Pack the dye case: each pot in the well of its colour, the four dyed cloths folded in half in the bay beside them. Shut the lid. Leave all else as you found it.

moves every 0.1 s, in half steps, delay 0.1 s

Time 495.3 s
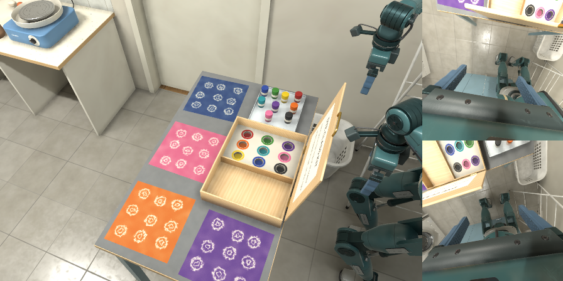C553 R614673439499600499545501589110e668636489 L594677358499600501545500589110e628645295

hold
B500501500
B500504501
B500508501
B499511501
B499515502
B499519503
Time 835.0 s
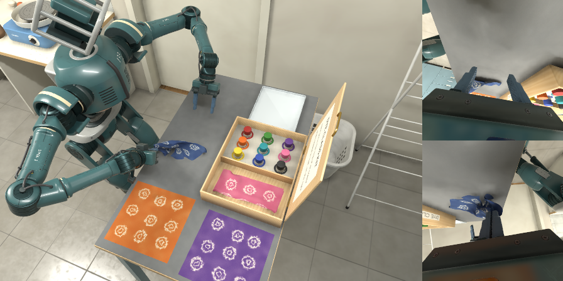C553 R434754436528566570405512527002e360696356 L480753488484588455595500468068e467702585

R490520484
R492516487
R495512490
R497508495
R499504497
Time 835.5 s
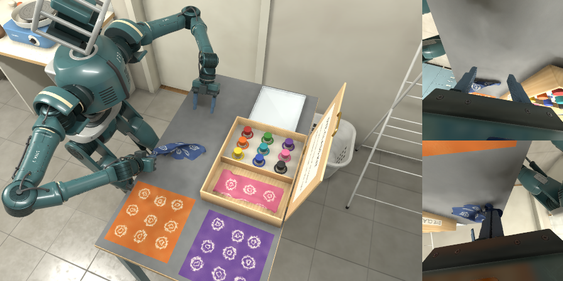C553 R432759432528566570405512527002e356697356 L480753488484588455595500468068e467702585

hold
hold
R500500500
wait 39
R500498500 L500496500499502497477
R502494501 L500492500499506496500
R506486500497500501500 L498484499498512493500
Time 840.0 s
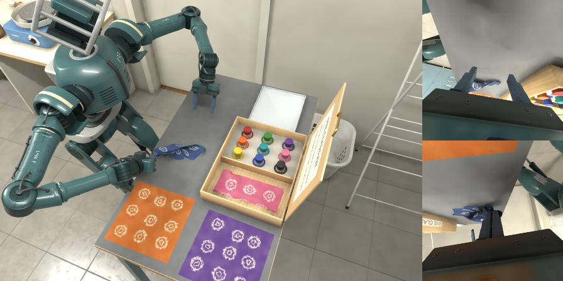C553 R432759431528566570405512527002e356698356 L480753488485588454594500467067e467702585

R510480501495500503500 L497476497494518492500
R513472504495500503500 L495466496493524487500
R517466505492500504500 L493462496492528485500
R522458505491502503500e527472500 L491460495492530485500
R524452505490502505500 L492460493492530485500
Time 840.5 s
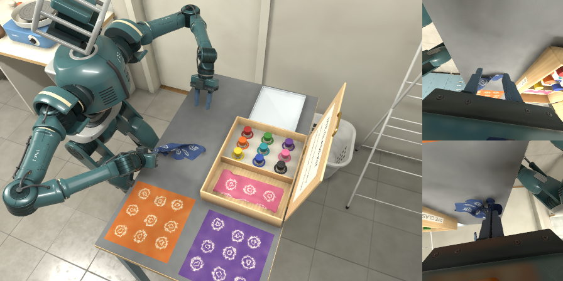C553 R434753432526570567404511527002e359695356 L479746487485587453586489451045e467701586

R527446506488500505500 L490462493492530485500
R532440506487500507500 L490462491490530484500
R534436504487502507500 L488462490490530484500
R535436502487502507500 L486462490492530485500
R538438499487502507500e544452514 L485464487492528485500
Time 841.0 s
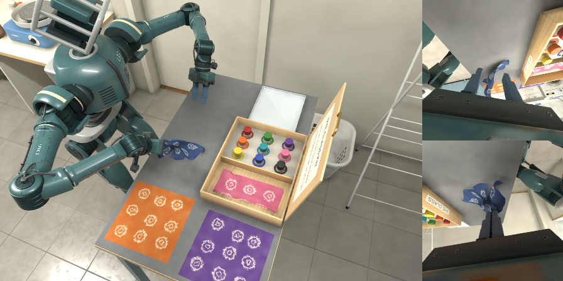C553 R442738434523578558404509527002e370686357 L476736485484586451566472430045e468698585

R540440498486500506500 L485464487492528485500e507488490
R542440494486500506500 L483466486492530485500
R544440493486502506500 L482464484490530484500
R545444491487502507500 L480468483492530485500
R544444493488502505500 L482468484492530485500
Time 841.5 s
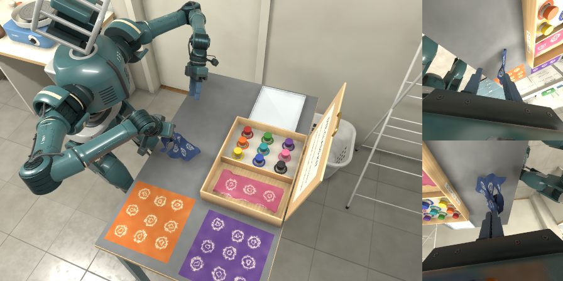C553 R453721433519586547404506527002e382673362 L471726481483585449540459418045e470695583

R545444491486502504500 L481468481492530485500
R542446492486500506500 L479468481490530484500
R538452493487500507500 L478470483490530484500
R533456494491502503500 L480470483492528485500
R530460492491502503500 L480468483492528485500
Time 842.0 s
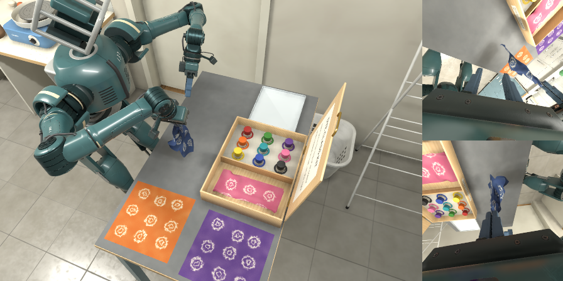C553 R464706431514592536404504527002e394664370 L466717477481583448508449415045e473694578

R527466494492500504500e524474530 L481468481492530485500e510484480
R525470495493500502500 L480472483492528485500
R520476496493502502500 L482474484493524487500
R516480497495502503500 L485478487493520489500
R511486497 L490484491494516492500
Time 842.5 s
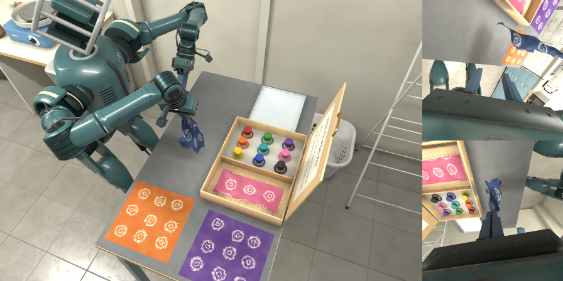C553 R471697430512595530404503528002e400658377 L460709472479583448479444420045e476690572

R509490499497500501500 L494490494497512495500
R504494499 L495494496499506497500
hold
hold
L500500500500500500500
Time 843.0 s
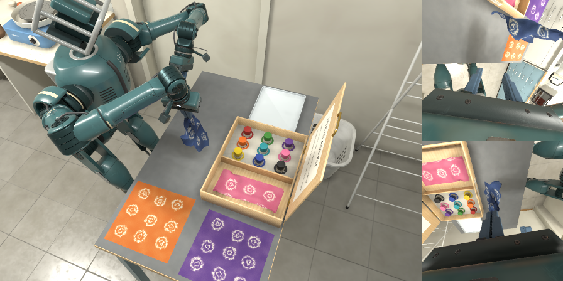C553 R473695429511596528404503528002e402657380 L458707471478582448469443424045e476690570

hold
hold
hold
hold
hold
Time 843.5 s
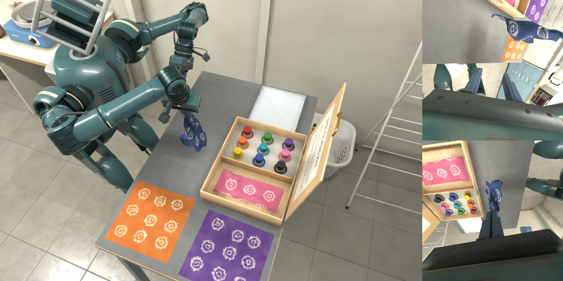C553 R473695429511595528404503528002e402657380 L458707471478582448469443424045e476690570

hold
hold
hold
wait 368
R500498500500502500500 L501500498500498500495
R500498500500504500500 L501500496499496502500
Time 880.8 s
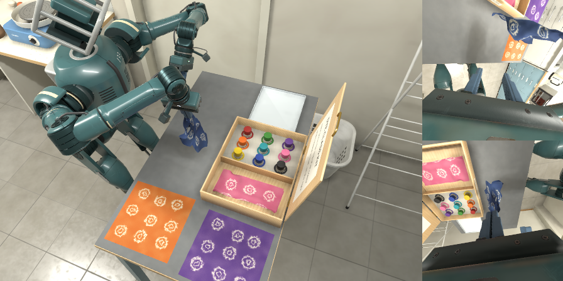C553 R473695429511595528404503528002e402657380 L458707471478582448469443424044e476690570

R501500498501510503500 L500500494500490506500
R501500498503514505500 L498500493499484510500
R499500497503518505500 L499500489498480514500
R498500499502522507500 L500500487497476518500
R499500497504526508500 L500500485496472520500
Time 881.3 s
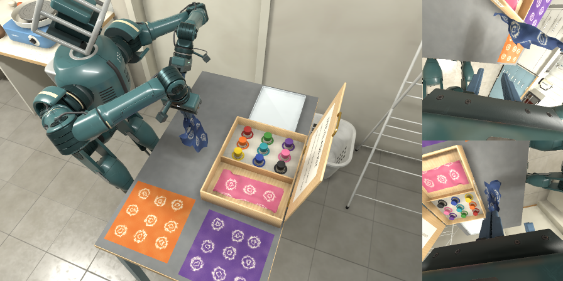C553 R473695429511595528408499539002e401656380 L458707469478580444485440421040e476690570

R499498497504526508500 L500498485496470520500
R499498497504526508500 L501498484498470520500
R499500497504528508500 L501498484498470520500
R499500497506528508500 L501500484496470520500
R497500497505526510500 L500500485496470520500e496492507
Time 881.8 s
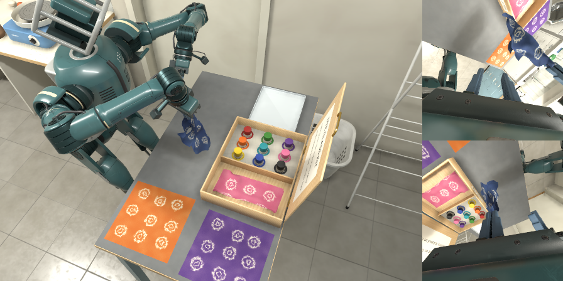C553 R472694428511595529421491561002e400655380 L459706464481574435518438424040e476691571

R499500497503526509500 L500500485498468520500e498492508
R498498499504528508500 L500498485498468520500
R498498499504528508500 L501500484496470520500
R499500497504526508500e492490504 L501500484496470520500
R499500497504526508500 L503500484498470520500
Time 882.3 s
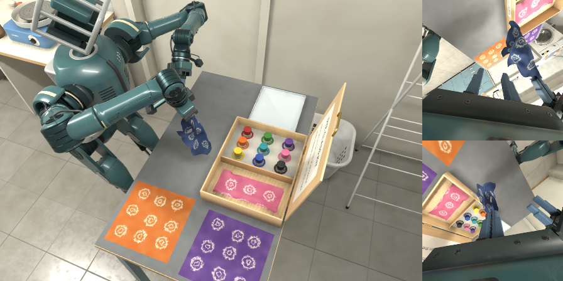C553 R472694428511595530440482578002e399654379 L459706460487568428551442436040e476690572

R499500497504528508500 L502498486498470520500
R499500497503528509500 L500498485495470522500
R499500497503526509500 L500500485496470520500
R499498497504526508500 L502502486498470520500
R499498497504528508500 L503500484498470520500
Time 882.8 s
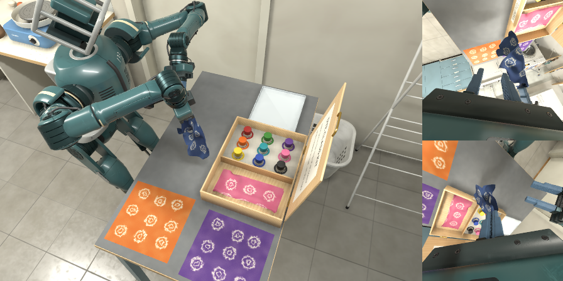C553 R472694427511594531463475590002e397652380 L459706456496564424576453456040e476689571

R499500497504528508500 L502500486498468520500e504488489
R499500497504526508500 L502500486496468520500e503486490
R499498497506526508500 L502500486496470520500
R499498497506528508500 L502500486497470522500
R499500497504528508500 L502500486497470522500
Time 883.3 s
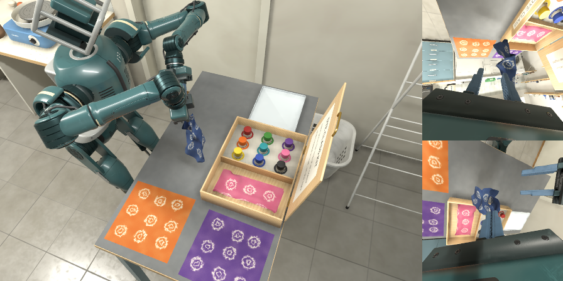C553 R471694427512594532489469594002e396651380 L460706452506562422593469482040e477686567

R499500497504526508500 L502502488498470520500
R499498497504524508500 L502502488497470518500
R499500497502522507500e496490507 L502502488497470518500
R499500497502518507500 L502500488498474518500
R501500498503516505500 L503500490499476516500
